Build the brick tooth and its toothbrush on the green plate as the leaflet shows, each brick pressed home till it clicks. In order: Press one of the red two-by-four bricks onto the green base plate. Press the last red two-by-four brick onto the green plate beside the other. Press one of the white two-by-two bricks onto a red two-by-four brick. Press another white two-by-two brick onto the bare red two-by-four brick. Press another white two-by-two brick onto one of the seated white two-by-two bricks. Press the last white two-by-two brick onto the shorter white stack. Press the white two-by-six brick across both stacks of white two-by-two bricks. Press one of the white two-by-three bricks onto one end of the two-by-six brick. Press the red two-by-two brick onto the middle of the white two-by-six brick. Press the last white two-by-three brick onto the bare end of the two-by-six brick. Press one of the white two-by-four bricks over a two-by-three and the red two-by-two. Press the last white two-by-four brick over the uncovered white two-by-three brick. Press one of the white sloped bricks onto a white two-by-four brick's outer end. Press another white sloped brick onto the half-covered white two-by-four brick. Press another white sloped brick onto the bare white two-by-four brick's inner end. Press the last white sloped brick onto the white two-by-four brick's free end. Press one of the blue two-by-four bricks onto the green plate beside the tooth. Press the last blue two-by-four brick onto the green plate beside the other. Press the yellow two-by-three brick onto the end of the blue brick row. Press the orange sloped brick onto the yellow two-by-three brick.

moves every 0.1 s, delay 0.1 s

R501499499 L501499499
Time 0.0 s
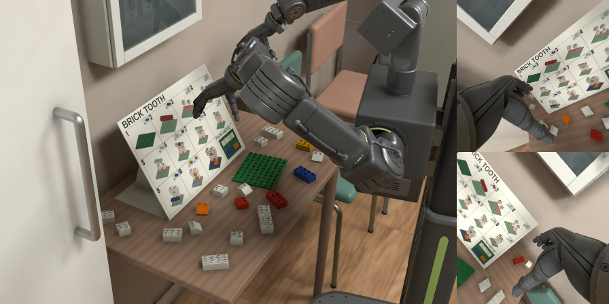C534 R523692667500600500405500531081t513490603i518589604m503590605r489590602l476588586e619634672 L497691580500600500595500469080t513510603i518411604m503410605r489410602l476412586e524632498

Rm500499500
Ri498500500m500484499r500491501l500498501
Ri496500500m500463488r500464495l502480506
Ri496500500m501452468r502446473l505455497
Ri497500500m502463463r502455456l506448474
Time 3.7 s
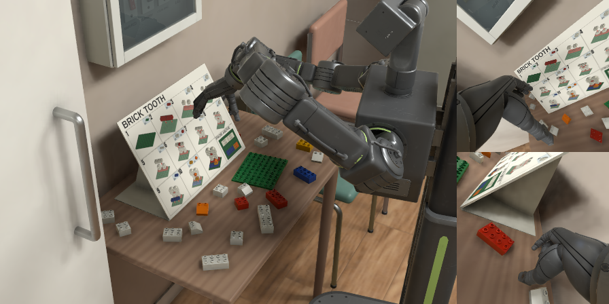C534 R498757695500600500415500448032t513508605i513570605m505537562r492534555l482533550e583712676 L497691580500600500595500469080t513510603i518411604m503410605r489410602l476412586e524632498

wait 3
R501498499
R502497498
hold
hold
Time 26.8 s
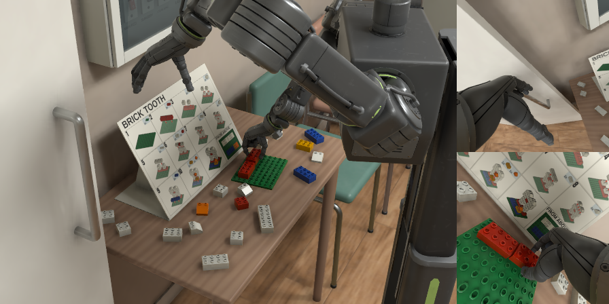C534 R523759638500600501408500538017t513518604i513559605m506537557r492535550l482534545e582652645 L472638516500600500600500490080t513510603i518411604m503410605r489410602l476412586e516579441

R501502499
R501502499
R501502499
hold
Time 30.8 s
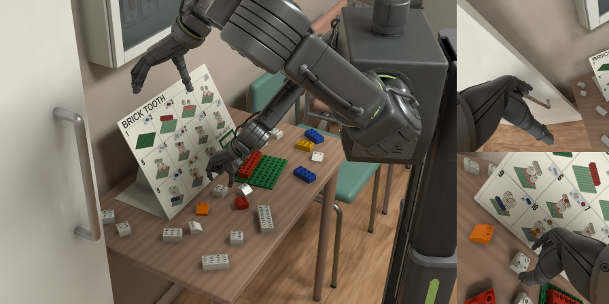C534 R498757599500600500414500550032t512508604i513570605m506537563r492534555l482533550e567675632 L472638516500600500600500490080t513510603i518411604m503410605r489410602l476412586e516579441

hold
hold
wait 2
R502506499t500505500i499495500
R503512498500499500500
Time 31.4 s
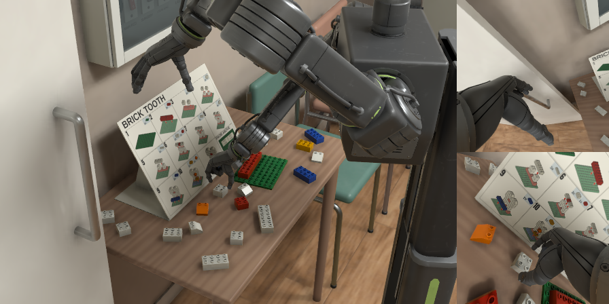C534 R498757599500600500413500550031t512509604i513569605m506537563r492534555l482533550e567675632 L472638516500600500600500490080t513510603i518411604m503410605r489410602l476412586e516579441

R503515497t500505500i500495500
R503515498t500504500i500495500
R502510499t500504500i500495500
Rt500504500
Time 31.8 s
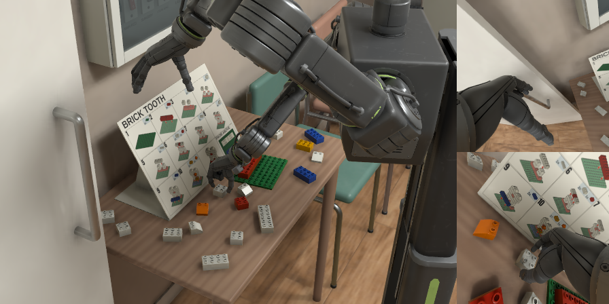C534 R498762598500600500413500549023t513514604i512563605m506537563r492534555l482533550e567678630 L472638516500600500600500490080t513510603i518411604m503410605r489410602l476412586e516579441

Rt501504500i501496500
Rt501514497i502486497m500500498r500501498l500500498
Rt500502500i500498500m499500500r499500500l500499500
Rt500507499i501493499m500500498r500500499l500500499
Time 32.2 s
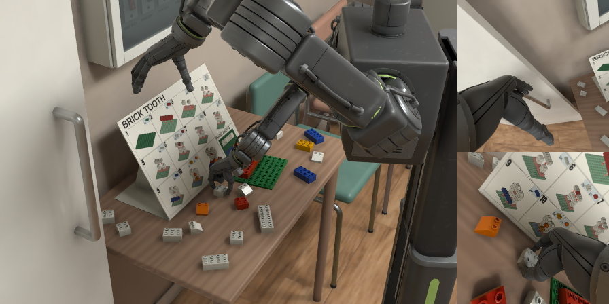C534 R498763598500600500413500549016t513519604i513559605m505537562r492534554l482533549e567678630 L472638516500600500600500490080t513510603i518411604m503410605r489410602l476412586e516579441

Rt500509498i501491498m500500497r500500498l500500498
Rt501507499i501493499l501500498
Rt500506499i500494499m500500497r500500498l501500498
Rt500504499i500496499m500500497r500500498l500500498
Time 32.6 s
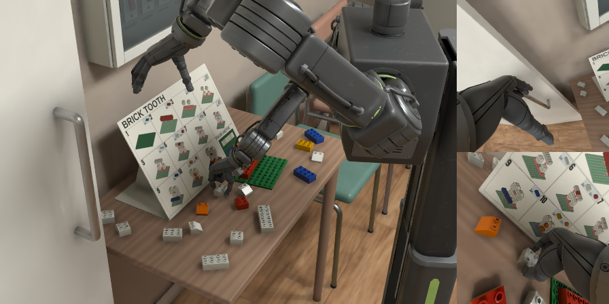C534 R498763598500600500413500549016t513519604i513559605m506537559r492534553l482533548e567678630 L472638516500600500600500490080t513510603i518411604m503410605r489410602l476412586e516579441

R501496500i500495499
R502489501l500501499
R507480508500499500500r500501499
R516472519500497500500
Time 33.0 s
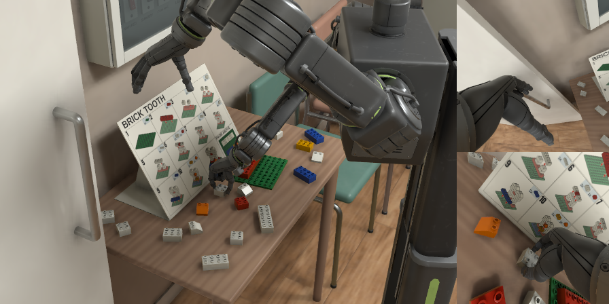C534 R499760599500600500413500549017t513518604i512559605m506537556r492534551l482534546e567676632 L472638516500600500600500490080t513510603i518411604m503410605r489410602l476412586e516579441

R526467532500495500500
R535466543500493500500
R538474548500492500500
R538487547500492500500
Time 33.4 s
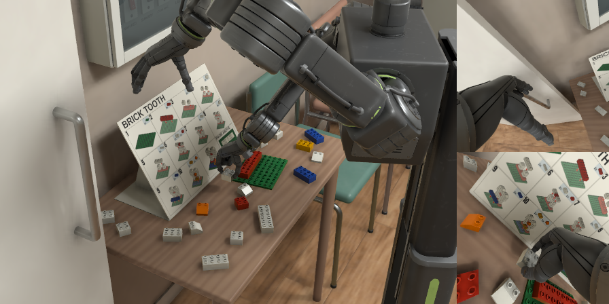C534 R507751610500600500410500545017t513518604i512559605m506537556r492535550l482534546e575661642 L472638516500600500600500490080t513510603i518411604m503410605r489410602l476412586e516579441

R531500538500494500500
R522510527500496499500
R513514516
R507513507
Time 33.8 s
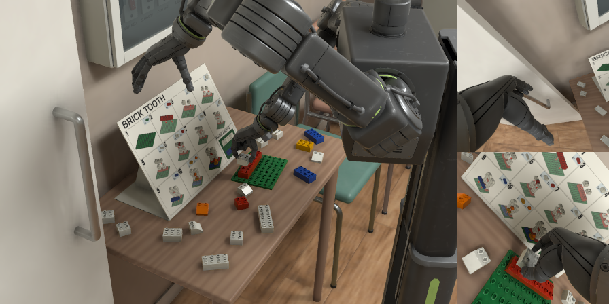C534 R516751622500600500408500539017t513518604i512559605m506537556r492535550l482534546e579653645 L472638516500600500600500490080t513510603i518411604m503410605r489410602l476412586e516579441

R504509502
R502505500
hold
hold
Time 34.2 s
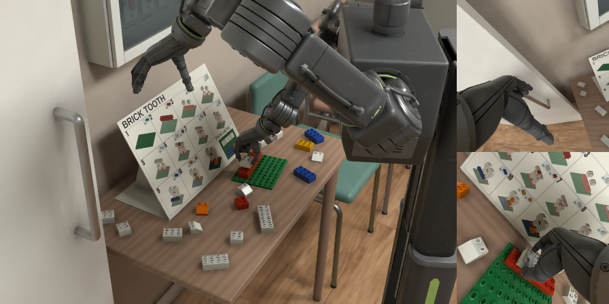C534 R517754623500600500408501538017t513518604i512559605m506537556r492535550l482534546e580654644 L472638516500600500600500490080t513510603i518411604m503410605r489410602l476412586e516579441

hold
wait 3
R501500499501499501500
R501501498501498501500
R501502499
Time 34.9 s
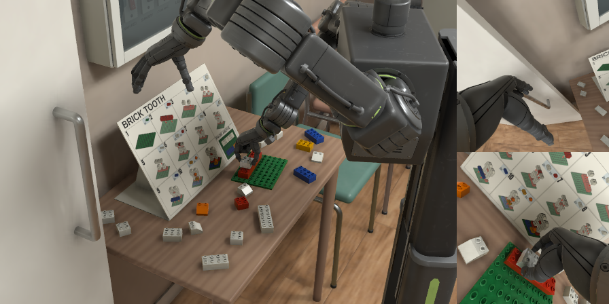C534 R517755623500600500407500537017t513518604i512559605m506537556r492535550l482534546e580655644 L472638516500600500600500490080t513510603i518411604m503410605r489410602l476412586e516579441

R500503499
R500503499
R501502499
R501501499
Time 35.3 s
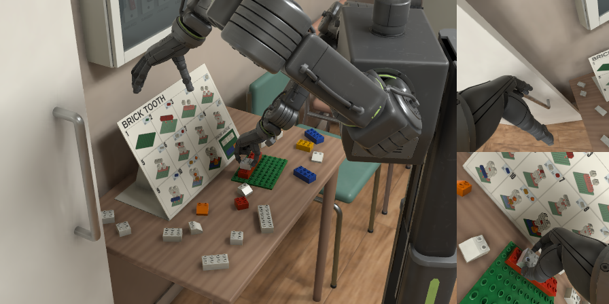C534 R517756623500600501407500537017t512518604i512559605m506537556r492535550l482534546e580656644 L472638516500600500600500490080t513510603i518411604m503410605r489410602l476412586e516579441

hold
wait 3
R501503499t502515497i502485496m500500501
R501506499t504529490i505472489
R501509499t506541481i508462479m500500499r499501499l500500499
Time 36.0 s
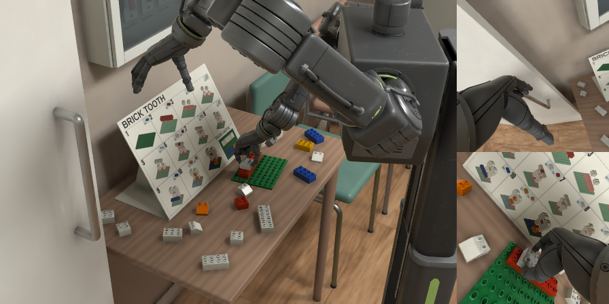C534 R517756623500600501407499537015t513519604i512558605m506537557r492535550l482534546e580656644 L472638516500600500600500490080t513510603i518411604m503410605r489410602l476412586e516579441

R501511499m500500498r500501498l500500498e496508497
R501510500t505540480i508462479
Rm500500498r500501498l500501498
hold
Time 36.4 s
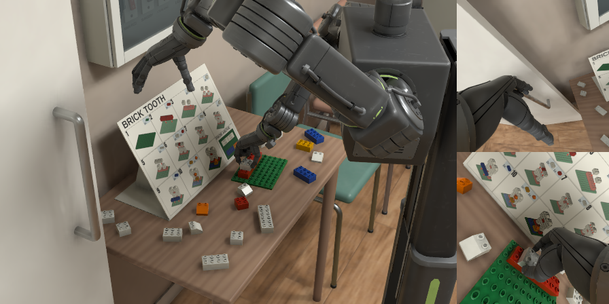C534 R517757623499600501407499537014t512521604i512558605m506537554r492536548l482535543e579657643 L472638515500600500600500490080t513510603i518411604m503410605r489410602l476412586e516579441

hold
Rm500501499r500500499
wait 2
R500504500t502522493i504478493
R500500500t500499500i500499500m500499500
R500499500i500501500
Rt500499500i499502500
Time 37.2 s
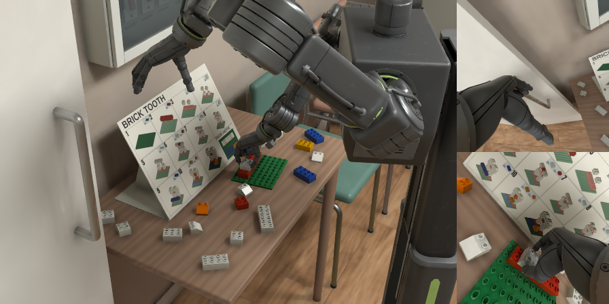C534 R517757623500600501407499537017t512519604i513559605m506537553r492536547l482535543e579657643 L472638515500600500600500490080t513510603i518411604m503410605r489410602l476412586e516579441

R501497499t500499500i500502500
R501494499t500499500i500502500
R501488499t500491500i500509500m500500504r500500501l500499503
R502482503500501500500t500490500i500511500m500500505r500498505
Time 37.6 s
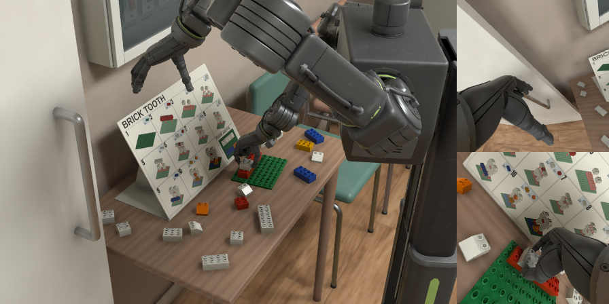C534 R517756623500600501407500537019t512517604i512562605m506537553r492536547l482535543e579655644 L472638516500600500600500490080t513510603i518411604m503410605r489410602l476412586e516579441

R507478518500505500500t500492500i500508500m500499506r500499504l500498505
R513478535500510500500i500502500m500500505
R519482552500515500500m500500504r500498503l500500502
R522488563500519500500r500498503l501500501
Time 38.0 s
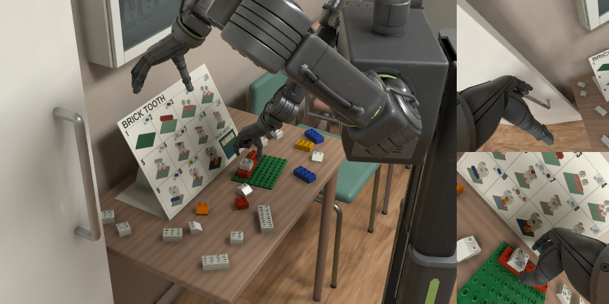C534 R519750630500600500410500543032t512508604i512570605m506536560r492535551l482533548e581646647 L472638516500600500600500490080t513510603i518411604m503410605r489410602l476412586e516579441

R524497568500520500500r500499503l501500501
R524504569500520500500
R523512564500519500500l500500501
R520518556500517500500r500501501l500500501
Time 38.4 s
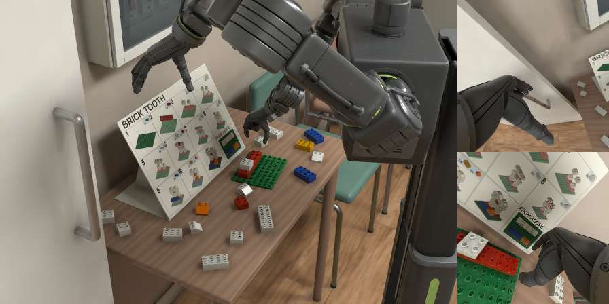C534 R527750652500600500421500561033t512508604i512570605m506536562r492533555l482533549e582641647 L472638516500600500600500490080t513510603i518411604m503410605r489410602l476412586e516579441

R514521539501512500500
R509519522
R504513508
hold
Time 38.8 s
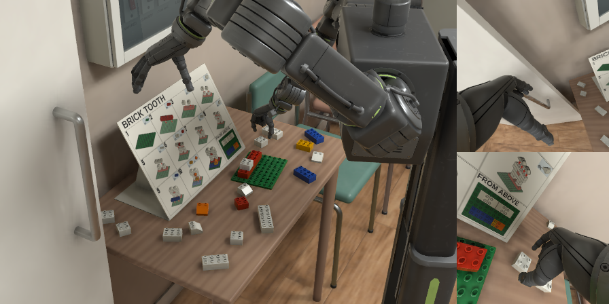C534 R531756664500600500429500571033t512508604i512570605m506536562r492534555l482533550e582646647 L472638516500600500600500490080t513510603i518411604m503410605r489410602l476412586e516579441

hold
hold
R501499499500500500500
hold
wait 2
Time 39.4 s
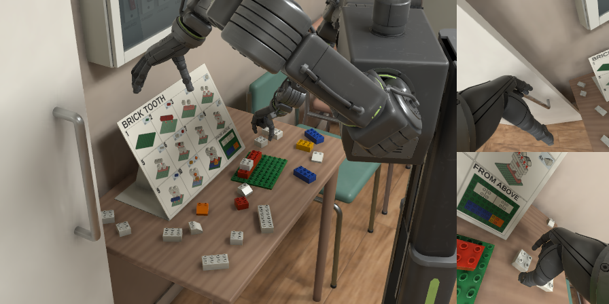C534 R531757664500600500430500571033t512508604i512570605m506536562r492534555l482533550e582647646 L472638516500600500600500490080t513510603i518411604m503410605r489410602l476412586e516579441

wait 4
R499505499t500506500i500495500
R498511498
R498515498i500495500
R499515498t500504500i500495500
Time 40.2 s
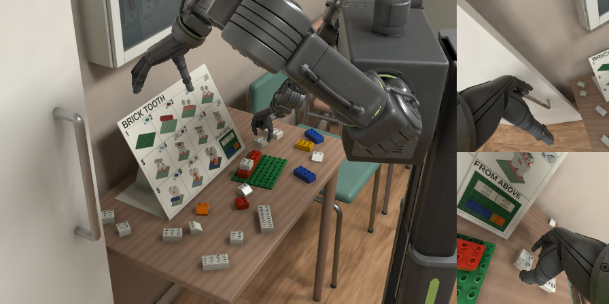C534 R530760664500600500430500571025t512513604i512565605m506536562r492534555l482533550e582650646 L472638516500600500600500490080t513510603i518411604m503410605r489410602l476412586e516579441

R500510499t500504500
hold
Rt501503500i501496500
Rt501514498i502485497m500500499r500500498l500500499
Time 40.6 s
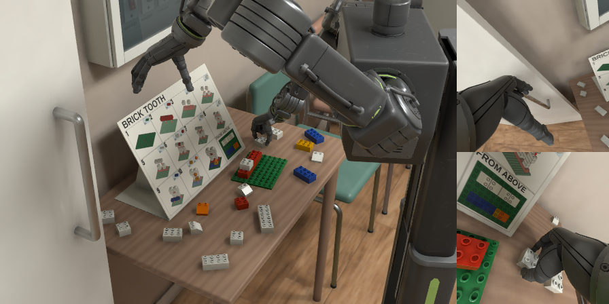C534 R530763664500600500430500571020t512517604i512561605m506536562r492534555l482533550e582653645 L472638516500600500600500490080t513510603i518411604m503410605r489410602l476412586e516579441

Rt500501500i500498500m500500501r499500500l500500501
Rt501508499i501493499m500500499r500500499l500500499
Rt501513497i502487497m500500497r500500498l500500498
Rt501510498i502490498m500500497l501500498
Rt500508499i500492499m500500497r500500498l501500498
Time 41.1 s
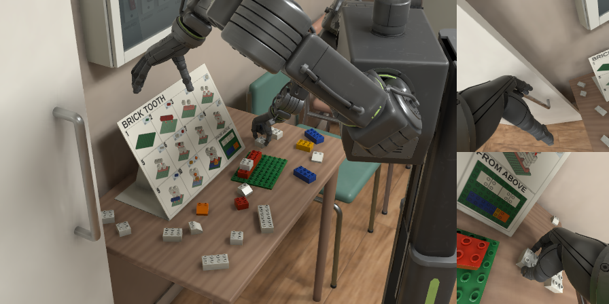C534 R530763664500600500430500571016t513519604i513558605m506536560r492534553l482533548e582653645 L472638516500600500600500490080t513510603i518411604m503410605r489410602l476412586e516579441

Rt500506499i500495499m500500497r500500498l501501498
R500495499t500505499i500495499r500500498l500500498
R500489498500499500500m500500498r500500498l500500498
R498481490500496500500r500501498l500500499
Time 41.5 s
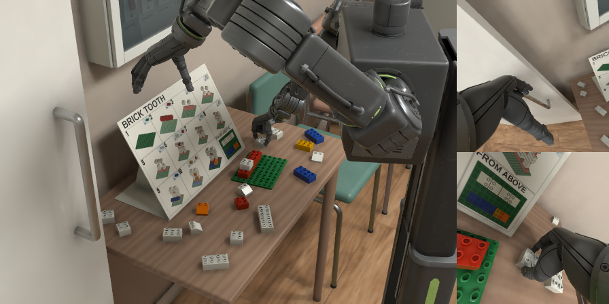C534 R530762664500600500429500571017t513519604i513559605m506537557r492534551l482533546e582652645 L472638516500600500600500490080t513510603i518411604m503410605r489410602l476412586e516579441

R495472478500490500500l500501499
R491467463500484500500
R488465451500479500500
R486473445500477500500
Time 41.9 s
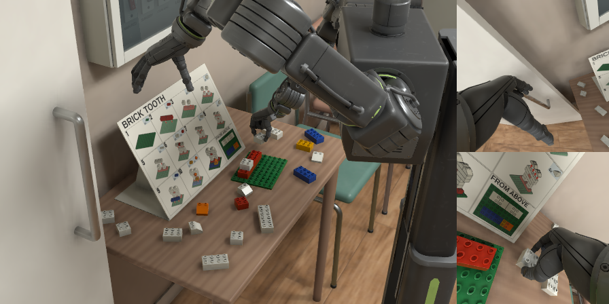C534 R528752655500600501420500560017t513518604i513559605m506536556r492535550l482534545e582643647 L472638516500600500600500490080t513510603i518411604m503410605r489410602l476412586e516579441

R486486447500477500500
R489500456500481500500
R492510469499487501500
R496514482
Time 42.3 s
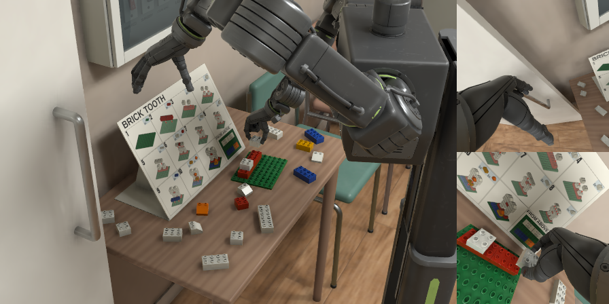C534 R524750641501600501409500542017t513518604i513559605m506536556r492535550l482534545e582643647 L472638516500600500600500490080t513510603i518411604m503410605r489410602l476412586e516579441

R498513491
R500509496500498500500
R501505498
hold
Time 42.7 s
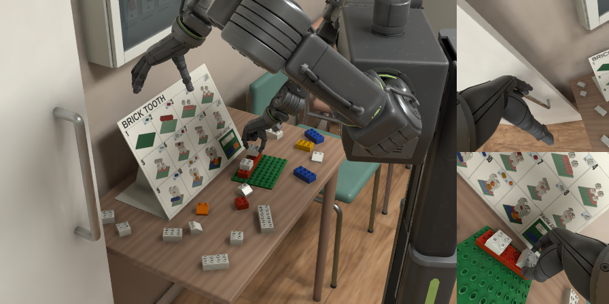C534 R523754638500600500408500538017t513518604i513559605m506536556r492535550l482534545e582647646 L472638516500600500600500490080t513510603i518411604m503410605r489410602l476412586e516579441

R501500499500500500500
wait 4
R500500499
R500501499500500501500
R500502499
